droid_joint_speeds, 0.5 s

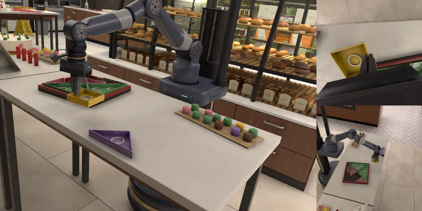R joints 7 63 40 0 77 -22, 690 -82 909, 1 0 -100, 25 -97 0, 2. Torso joints 491. Base. Camera 1285 745 1269, -75 -55 -36, -62 78 11

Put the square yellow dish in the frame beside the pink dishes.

[0.35, -0.28, 0.51, 0.01, -0.23, 0.19, 1.00, 0.000, 0.000, 0.000, 0.000]
